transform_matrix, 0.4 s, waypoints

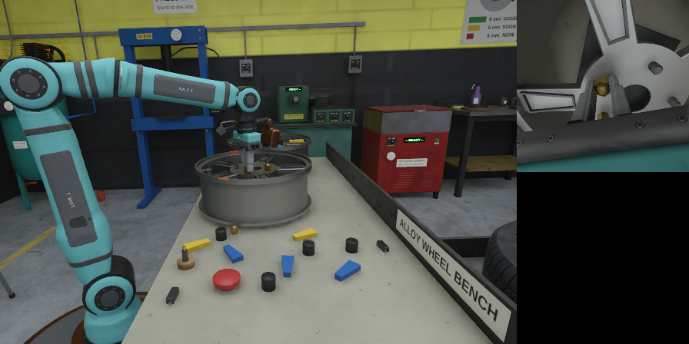R 451 -267 161, 0 0 -100, 49 87 0, 20. Base. Camera -382 -809 435, 82 49 -28, 51 -86 -3
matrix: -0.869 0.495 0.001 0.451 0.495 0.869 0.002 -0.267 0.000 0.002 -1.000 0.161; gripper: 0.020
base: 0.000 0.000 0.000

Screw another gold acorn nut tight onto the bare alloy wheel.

matrix: -0.062 0.998 0.002 0.450 0.998 0.062 0.001 -0.266 0.001 0.002 -1.000 0.159; gripper: 0.000
